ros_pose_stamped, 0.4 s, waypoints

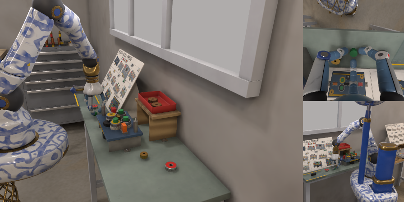R 279 308 25, 0 0 -100, 7 100 0, 31, tips 0 -24 146, 20 12 146, -21 12 147. Base. Camera 567 -746 502, -1 93 -37, 100 2 2
pose: {position: {x: 0.2787, y: 0.3079, z: 0.0252}, orientation: {x: 0.036, y: 0.999, z: 0.002, w: 0.001}}
gripper: {position: 0.0313}
thumb: {thumb_x: 0.0000, thumb_y: -0.0237, thumb_z: 0.1461}
index: {index_x: 0.0201, index_y: 0.0116, index_z: 0.1462}
middle: {middle_x: -0.0209, middle_y: 0.0118, middle_z: 0.1468}
base: {forward: 0.0000, left: 0.0000, turn_left: 0.000}

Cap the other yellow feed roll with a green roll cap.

pose: {position: {x: 0.2795, y: 0.3079, z: 0.0153}, orientation: {x: 0.036, y: 0.999, z: 0.002, w: 0.002}}
gripper: {position: 0.0311}
index: {index_x: 0.0202, index_y: 0.0115, index_z: 0.1461}
middle: {middle_x: -0.0211, middle_y: 0.0118, middle_z: 0.1468}
base: {forward: -0.0001, left: 0.0000, turn_left: 0.000}
